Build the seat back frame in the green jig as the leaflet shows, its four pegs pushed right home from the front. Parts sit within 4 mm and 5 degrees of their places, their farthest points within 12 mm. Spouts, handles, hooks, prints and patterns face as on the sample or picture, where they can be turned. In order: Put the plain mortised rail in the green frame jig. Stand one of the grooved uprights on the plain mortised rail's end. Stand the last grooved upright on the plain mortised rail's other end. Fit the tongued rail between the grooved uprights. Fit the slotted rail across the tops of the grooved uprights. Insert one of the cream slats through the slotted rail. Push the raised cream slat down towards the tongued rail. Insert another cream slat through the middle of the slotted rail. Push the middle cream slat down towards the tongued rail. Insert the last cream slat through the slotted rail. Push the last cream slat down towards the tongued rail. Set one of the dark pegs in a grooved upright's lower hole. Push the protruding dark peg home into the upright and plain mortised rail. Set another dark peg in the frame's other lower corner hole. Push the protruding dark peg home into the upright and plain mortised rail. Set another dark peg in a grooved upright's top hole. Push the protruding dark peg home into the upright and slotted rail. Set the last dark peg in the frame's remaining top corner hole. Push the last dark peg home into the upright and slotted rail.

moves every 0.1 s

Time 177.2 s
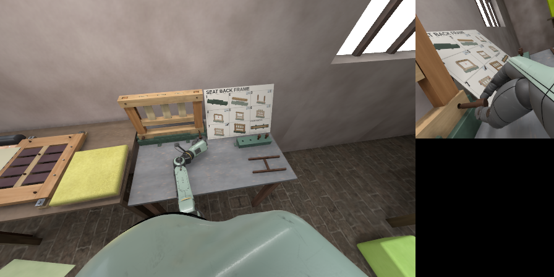C550 R492691410500538592596474511004t519540648i521574650m508554576r487552568e489664272 E460550

R499500504500501500500
R499500504
R499500504
R499500504
R500500504
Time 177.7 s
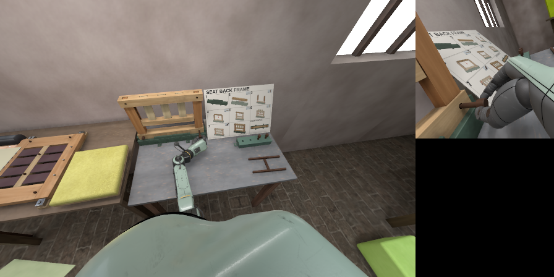C550 R492691412501538592596474510004t519540648i521574650m508554576r487552568e488663274 E460550

R500500503
hold
hold
R499499501
R500499500
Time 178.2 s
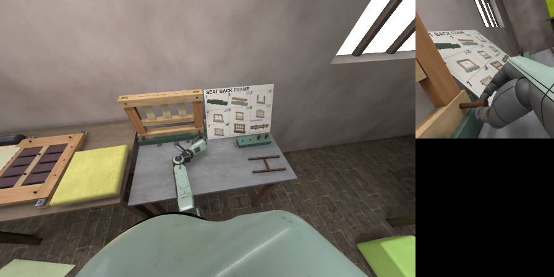C550 R491691412501538592596474510004t519540648i521574650m508554576r487552568e488663275 E460550

R500500500
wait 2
R500500500t501508498i501492498
Rt499500500i500499500
Rt500499500i500501500
hold
Rt501500500i500501500
Rt500499500
Rt500496500i499504500
Rt500495499
